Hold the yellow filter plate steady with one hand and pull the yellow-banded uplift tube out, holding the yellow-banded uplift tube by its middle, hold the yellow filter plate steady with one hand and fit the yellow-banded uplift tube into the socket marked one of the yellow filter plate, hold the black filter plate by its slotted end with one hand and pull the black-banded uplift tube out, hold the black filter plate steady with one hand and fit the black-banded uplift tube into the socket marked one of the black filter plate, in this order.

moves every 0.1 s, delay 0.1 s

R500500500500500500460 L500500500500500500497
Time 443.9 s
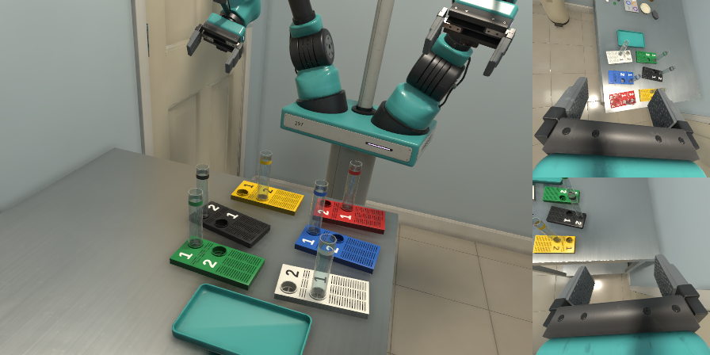C528 R469558506461562432408473528094 L581531423450565443417483554094

R498501498500499500460 L497504501502498501500
R494502495500497499460 L493509502506495504500
R492506489500494498500 L487515503512490508500
R491510481500490498500 L481520504518484511500
R494514476500487497500 L479522505521480513500
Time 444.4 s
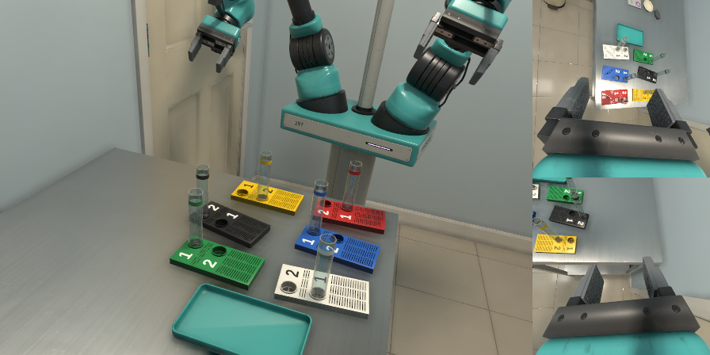C528 R466560502467563429406474521058 L577535424451568446414470541091

R499516474500484496500 L479521506521478514500
R503516474499483496500 L481518506520478514500
R505517475500482496500 L482518505521477513500
R507515478500481496500 L484517505521476512500
R508515478500481495500 L483516505520475512500
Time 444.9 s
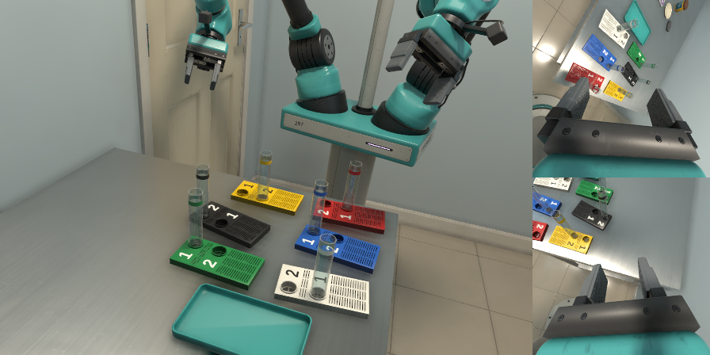C528 R467569489495564423402481491050 L566546427453577456419443486091

R508515479499482495500 L484515505520475512500
R509515480499481496500 L485515505520474511500
R510514482500481496500 L485515505520474510500
R511514482500482495500 L486514505520474510500
R510514482500482495500 L486513504520474510500
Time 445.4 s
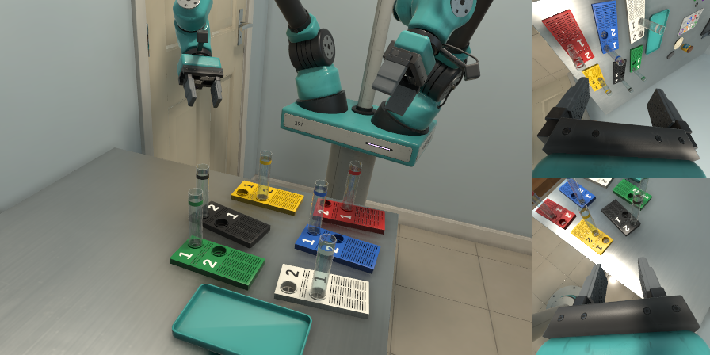C528 R471577478527563427410489457050 L558554430457583465452446431091

R511514482499482496500 L486514504520473510500
R512515483499482496500 L486514505520473509500
R512515483500481495500 L487513505520473508500
R513516482500481495500 L487513504520472507500
R515517481500482496500 L487514505520472507500
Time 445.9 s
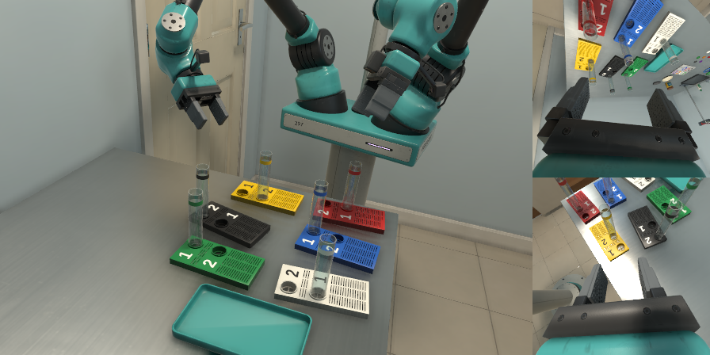C528 R477586468556559442430496429050 L551562432458587476504475403091

R516517482500483496500 L487513505520472507500
R517518482499483496500 L486514504521471506500
R516517484499486496500 L486513505521472506500
R515515486500489497500 L487513505521472505500
R513511491500492498500 L487513505521471504500
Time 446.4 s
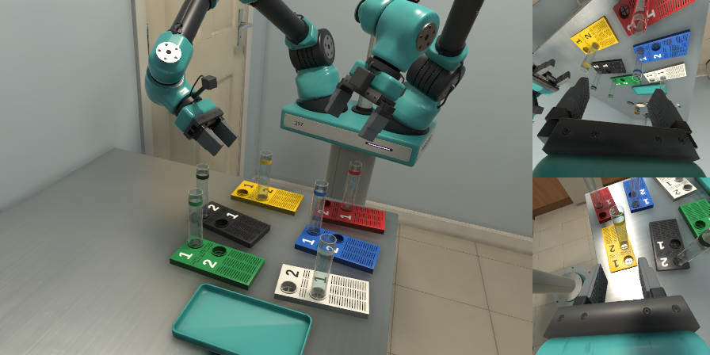C528 R486595459575554461454500411050 L543569435458590489555516418091

R509507495500495499500 L487514505521472504500
R504503497 L487514505521472504500
R502501499 L487514505522472503500
L486515505522472502500
L486515505523471501500
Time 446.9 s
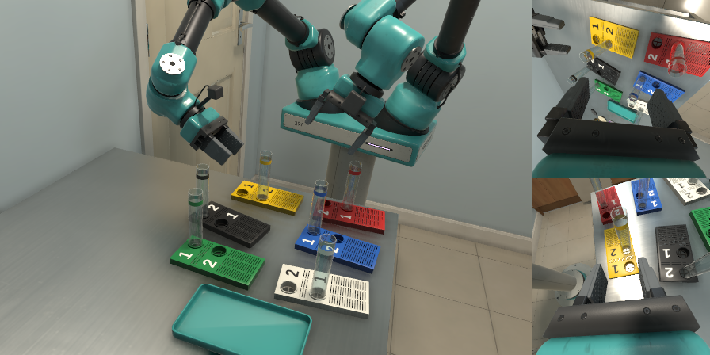C528 R489598456578553466460500408050 L536577438455589502585544471091

L486516505523472501500
L486517505523473501500
L485518506524472500500
L485518506525473499500
L485520506526473498500
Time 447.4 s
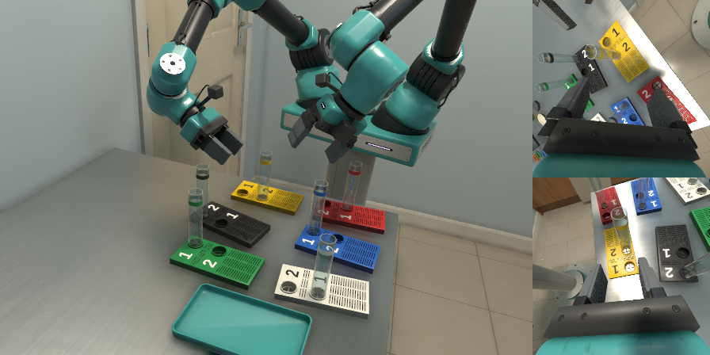C528 R489598456578553466460500408050 L528586442451585517583541538091

L485521506525474497500
L485523507524476497500
L487523506522479497500
L490519504518484497500
L494514504512490498500
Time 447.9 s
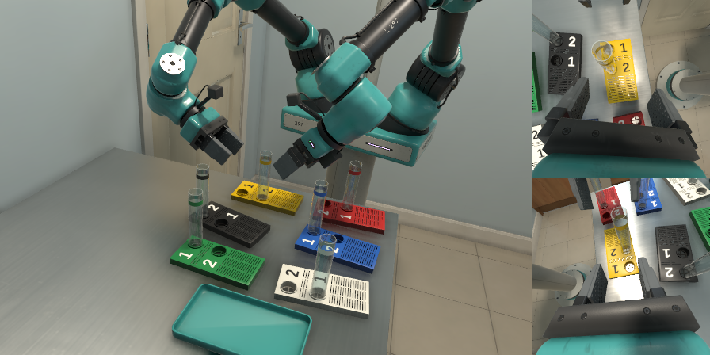C528 R489598456578553466460500408050 L521598445445578530557508582091

L497508502506495499500
hold
hold
L500500500500500500500
L501504500
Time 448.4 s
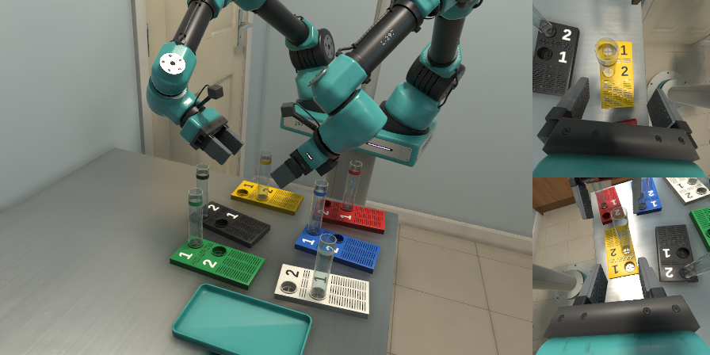C528 R489598456578553466460500408050 L520601446445577533551500586091

L501510500
L499520500500499500500
L497528501
L495530503
L494525504
